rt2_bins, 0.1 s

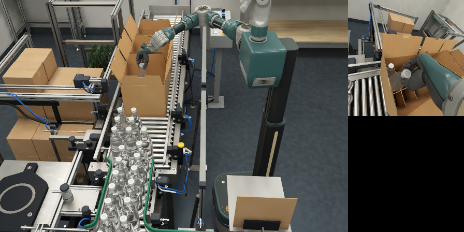R 615 -308 355, 17 15 -97, 67 -75 0, 17, tips 14 32 124, 22 64 125, 4 64 125, -12 58 121, -28 61 109. Base. Camera 522 1422 1436, -3 -76 -65, -100 7 -3

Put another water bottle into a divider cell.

0 127 129 120 129 129 129 251 128 128 128 128 128 128 128 128 128 128 128 128 128 128 128 128 128 128
